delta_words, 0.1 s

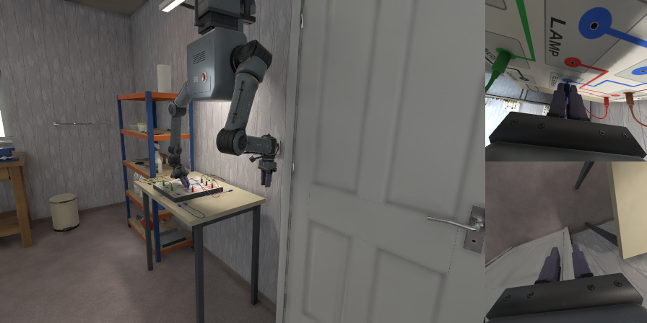R 126 366 1210, -5 100 0, -51 -3 86, 25. L -367 490 1570, 52 70 -50, 69 0 72, 11. Base. Camera 1355, 0 20 98, 100 -2 0

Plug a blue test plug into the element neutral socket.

R right 0 L down 4 tipaway 1 close 11 B500500500
